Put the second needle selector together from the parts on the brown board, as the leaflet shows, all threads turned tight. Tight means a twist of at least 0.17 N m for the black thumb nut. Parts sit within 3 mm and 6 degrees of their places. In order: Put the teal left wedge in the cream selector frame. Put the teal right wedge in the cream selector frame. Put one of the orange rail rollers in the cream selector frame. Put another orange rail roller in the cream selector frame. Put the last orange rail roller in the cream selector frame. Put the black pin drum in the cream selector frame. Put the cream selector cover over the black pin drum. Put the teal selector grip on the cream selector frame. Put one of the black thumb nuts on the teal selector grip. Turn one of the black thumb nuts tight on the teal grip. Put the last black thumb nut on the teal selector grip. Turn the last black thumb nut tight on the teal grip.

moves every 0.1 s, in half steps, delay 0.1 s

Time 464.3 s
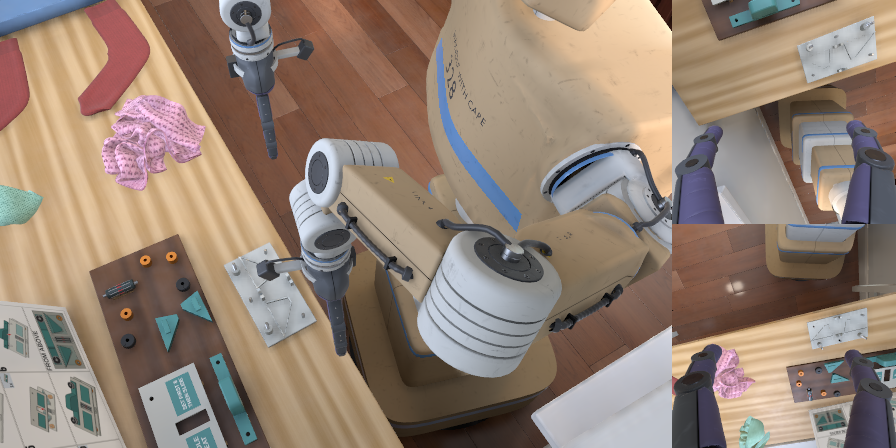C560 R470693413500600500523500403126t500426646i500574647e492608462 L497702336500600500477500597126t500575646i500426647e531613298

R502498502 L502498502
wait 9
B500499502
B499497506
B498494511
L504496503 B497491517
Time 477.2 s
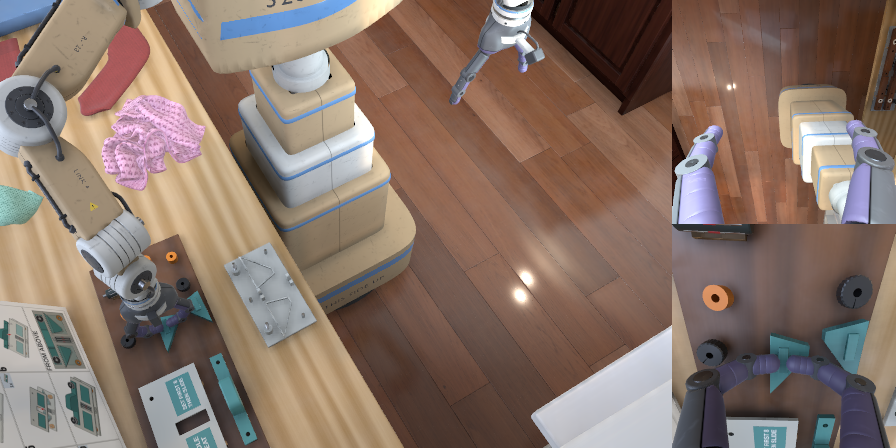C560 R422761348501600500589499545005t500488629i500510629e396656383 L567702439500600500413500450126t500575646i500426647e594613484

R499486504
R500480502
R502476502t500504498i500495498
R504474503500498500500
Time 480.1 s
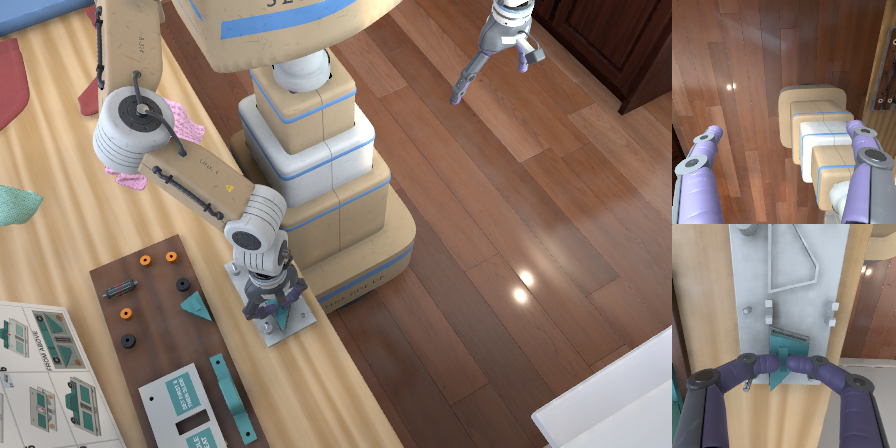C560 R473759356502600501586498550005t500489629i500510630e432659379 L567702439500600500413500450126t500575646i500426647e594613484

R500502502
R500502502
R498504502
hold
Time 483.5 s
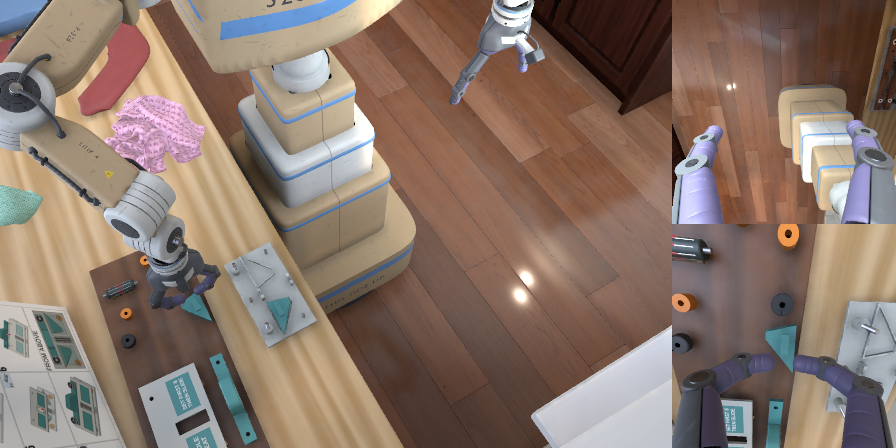C560 R434752358500600500587499550016t500484630i500516630e396651383 L567702439500600500413500450126t500575646i500426647e594613484

hold
hold
R501504504
R501514504
R502520502
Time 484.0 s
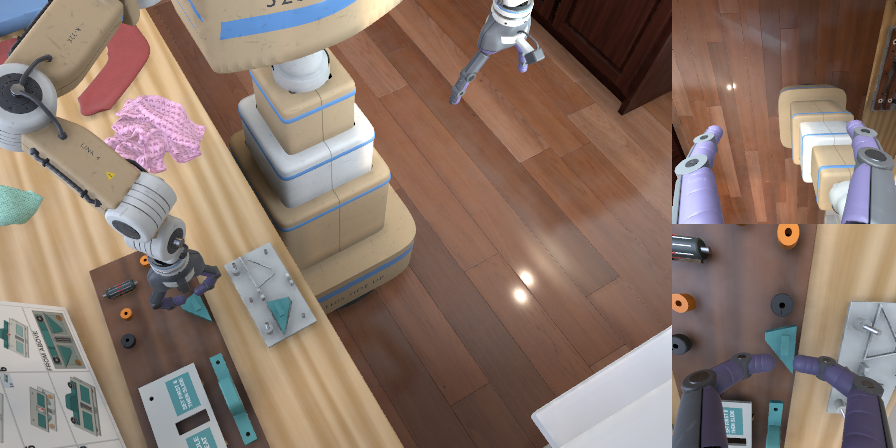C560 R434753358500600500587500550016t500484630i500516630e396652383 L567702439500600500413500450126t500575646i500426647e594613484

R502522502
R501522504
R502520502
R500516502
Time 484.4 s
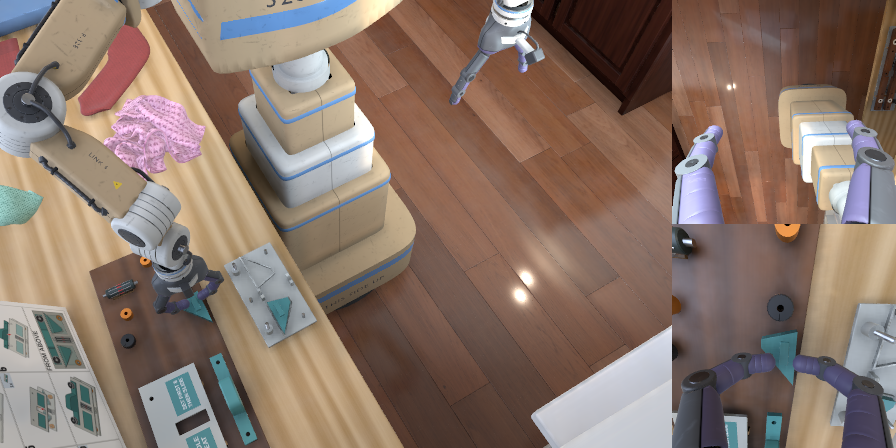C560 R434759359500600500587500550016t500484630i500516630e398656382 L567702439500600500413500450126t500575646i500426647e594613484

R502510502
Re508500497
hold
Rt500499501
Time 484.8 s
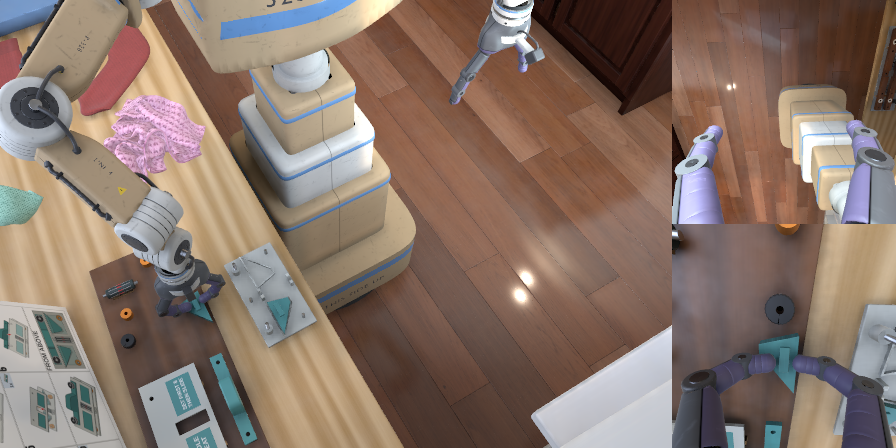C560 R434761358500600500587500550015t500484629i500516630e399656382 L567702439500600500413500450126t500575646i500426647e594613484

Ri500500501
Rt500504501i500496501
hold
Ri500495500
Rt500503500i500495500
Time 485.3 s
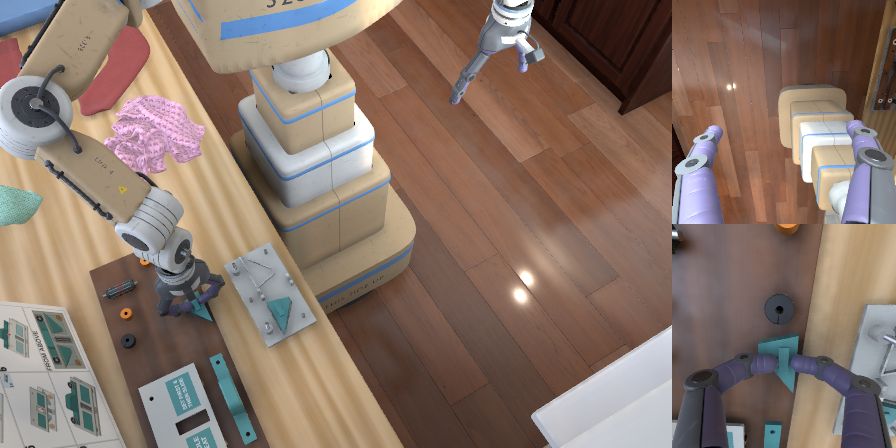C560 R434761358500600500587500550009t500488630i500513630e399656382 L567702439500600500413500450126t500575646i500426647e594613484

Rt500498500i500495500
Rt500498500i500499500
Rt500501499i500497498
Rt500503499
Ri500497498
hold
